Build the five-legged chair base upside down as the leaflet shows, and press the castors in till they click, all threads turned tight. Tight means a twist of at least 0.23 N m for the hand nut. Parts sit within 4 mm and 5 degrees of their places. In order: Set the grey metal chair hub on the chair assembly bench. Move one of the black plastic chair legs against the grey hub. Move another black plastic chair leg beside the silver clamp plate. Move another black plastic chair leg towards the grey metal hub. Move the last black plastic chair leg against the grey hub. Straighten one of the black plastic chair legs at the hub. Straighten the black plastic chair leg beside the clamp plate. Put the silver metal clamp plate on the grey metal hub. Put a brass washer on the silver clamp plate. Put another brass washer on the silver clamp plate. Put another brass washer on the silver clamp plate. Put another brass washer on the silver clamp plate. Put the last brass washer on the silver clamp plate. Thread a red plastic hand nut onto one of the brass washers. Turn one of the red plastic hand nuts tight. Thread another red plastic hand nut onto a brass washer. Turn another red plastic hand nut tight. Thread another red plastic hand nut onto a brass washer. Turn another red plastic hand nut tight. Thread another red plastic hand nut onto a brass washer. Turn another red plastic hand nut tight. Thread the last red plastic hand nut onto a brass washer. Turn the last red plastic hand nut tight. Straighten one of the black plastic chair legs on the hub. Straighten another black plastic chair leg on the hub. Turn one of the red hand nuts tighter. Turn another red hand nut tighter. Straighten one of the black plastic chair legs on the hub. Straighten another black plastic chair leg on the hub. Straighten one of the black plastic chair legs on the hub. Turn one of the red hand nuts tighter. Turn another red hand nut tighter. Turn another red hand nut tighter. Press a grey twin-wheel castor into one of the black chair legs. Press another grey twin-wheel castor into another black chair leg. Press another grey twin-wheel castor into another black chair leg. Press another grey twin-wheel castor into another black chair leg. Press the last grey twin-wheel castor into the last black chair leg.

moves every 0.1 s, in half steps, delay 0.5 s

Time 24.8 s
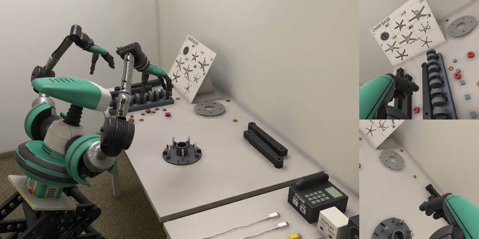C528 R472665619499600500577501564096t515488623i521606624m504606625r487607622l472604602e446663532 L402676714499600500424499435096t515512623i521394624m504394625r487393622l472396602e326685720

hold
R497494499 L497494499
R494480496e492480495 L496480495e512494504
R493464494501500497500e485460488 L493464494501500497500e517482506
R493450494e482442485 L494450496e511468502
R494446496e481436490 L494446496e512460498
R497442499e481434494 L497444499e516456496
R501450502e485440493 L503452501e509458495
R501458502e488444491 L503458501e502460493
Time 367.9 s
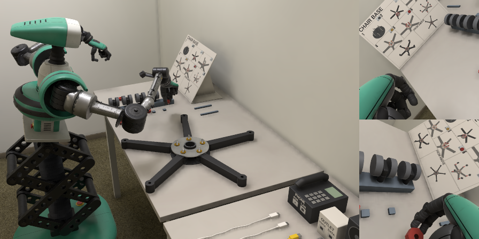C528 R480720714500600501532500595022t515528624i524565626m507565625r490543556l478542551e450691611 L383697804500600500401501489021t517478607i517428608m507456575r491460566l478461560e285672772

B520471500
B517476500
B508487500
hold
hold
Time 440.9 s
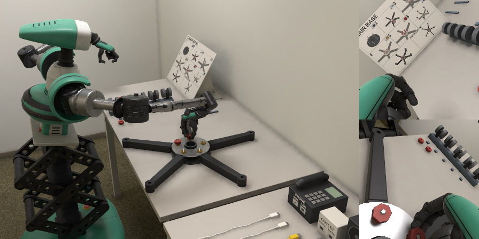C528 R507727636500600498436501577021t515530624i524564625m506566625r490540562l479539556e456664576 L395697795501600500401501489021t517478607i517428608m507456575r491460566l478461560e297672764

R503490501503582497500e476506481
R504490500501582497500e488510491
R504490500502584499500r499501499l500501499e500508500
R504490500502590499500e513508512
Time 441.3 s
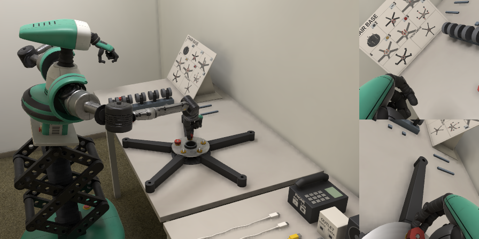C528 R506727636498600498523502597021t516530624i524565625m507566625r490540558l479540553e443663559 L395697795500600500401501489021t517478607i517428608m507456575r491460566l478461560e297672764

R503490501502594499500e528500524
R502492499500602500500t500523492r500502499e546488543
R504492499500612500500e563482566
R504492499500620500500e568478580
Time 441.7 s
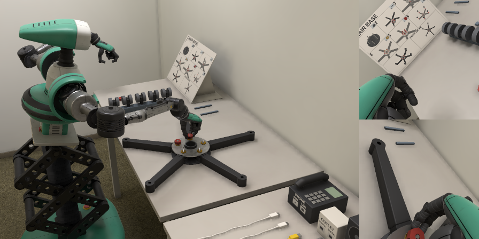C528 R506727637498600500574501567021t516530624i524564625m507566625r491541557l479541552e438664555 L395697795500600500401500489021t517478607i517428608m507456575r491460566l478461560e297672764

R501494497498622501500e565478591
R500494496498622501500
R500496496499620503500e549494593
R498498494498620505500e541500589
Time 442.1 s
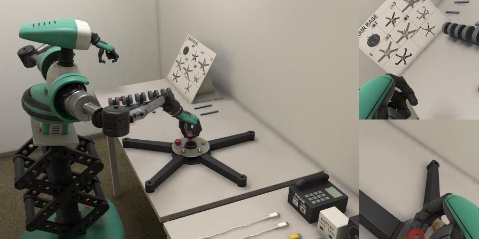C528 R506728637498600501599501516021t516530624i524564625m507566625r490542556l478542551e443665559 L395697795500600500401501489021t517478607i517428608m507456575r491460566l478461560e297672764

R496498495498620505500e531480589
R494498496498602505500e519468576
R494498496499572503500e509468552
R494498496499550503500t503524491i499492497
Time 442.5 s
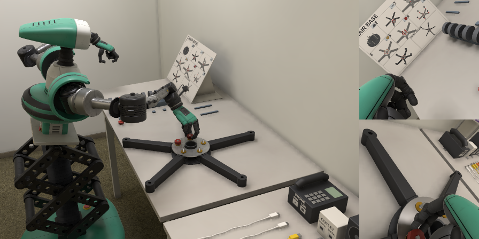C528 R507727637501600502569501428021t514529624i523563625m507565625r490543555l478542551e456661577 L395697796500600500401501489021t517478607i517428608m507456575r491460566l478461560e297671764

R492498496499544503500e504496522
R492500496499542503500e504494522
R493500498500538504500e498464535
R493500498500524504500e496464529
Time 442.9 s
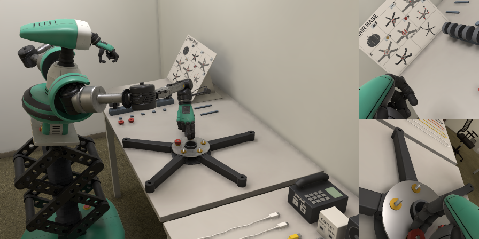C528 R507727637501600501494501400021t514529624i523563625m507565625r490543555l478542551e462658594 L395697796500600500401501489021t517478607i517428608m507456575r491460566l478461560e297672764

R492498496501510502500
hold
hold
hold
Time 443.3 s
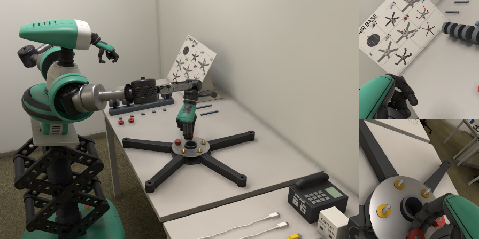C528 R507727637502600500461501408021t514529624i524563624m507565625r490543555l478542551e463656600 L395697796500600500401500489021t517478607i517428608m507456575r491460566l478461560e297672764

Rt501519494i499494498m499491496
Rt500507499i500498500m500497499
Rt500499500i500501500m500501500
Rt500499500
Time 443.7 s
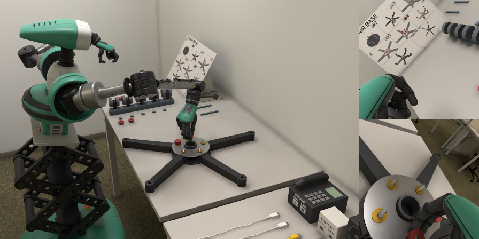C528 R507726637502600500450501413021t515529624i524563624m507565625r490543555l478542551e463651604 L395697796500600500401500489021t517478607i517428608m507456575r491460566l478461560e297672764

R496500500t500499500i500502500m500502500
Rt500500499i500503500m500503500
Rt499496499i500506500m500506500r500499501l500499501
Rr500499502
Ri500504501r500498506l501498505
Rt500500501r500499504l501499504
